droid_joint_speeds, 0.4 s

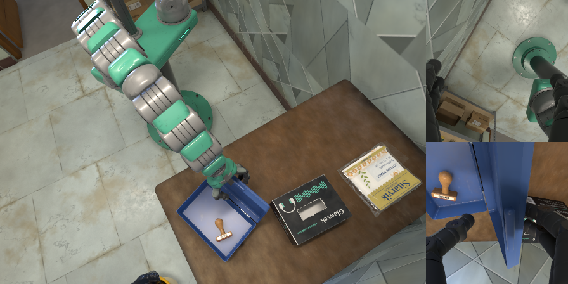R joints 9 15 10 15 -6 19 -96, 768 -444 203, 35 1 -94, 26 96 11, 57, tips 0 -37 146, 12 36 147, -12 38 147. L joints 43 0 0 22 0 31 47, 343 486 407, 0 0 -100, 0 -100 0, 126, tips 0 75 145, 12 -74 147, -12 -74 147. Camera 860 -583 956, -28 29 -91, 85 51 -10

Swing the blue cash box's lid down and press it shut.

[-0.06, 0.08, 0.30, -0.15, 0.29, 0.15, -0.24, 0.56, 0.000, 0.000, 0.000, 0.000, 0.000, 0.000, 0.000, 0.000, 0.000, 0.00, 0.00, 0.00, 0.00, 0.00, 0.00, 0.00, 0.00, 0.000, 0.000, 0.000, 0.000, 0.000, 0.000, 0.000, 0.000, 0.000]
